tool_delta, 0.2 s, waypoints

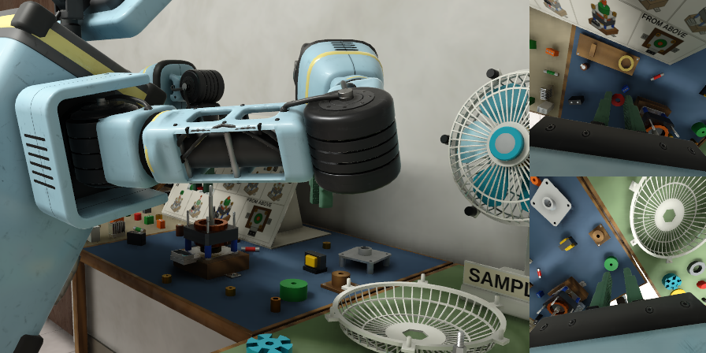R 93 198 963, 1 100 0, 36 0 -93, 22. L -129 240 1284, 0 100 1, 76 0 -65, 22. Base. Camera 371, 0 17 99, 100 -1 0

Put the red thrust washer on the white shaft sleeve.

R500500501499500500500 L444570453500500500478 B500500500
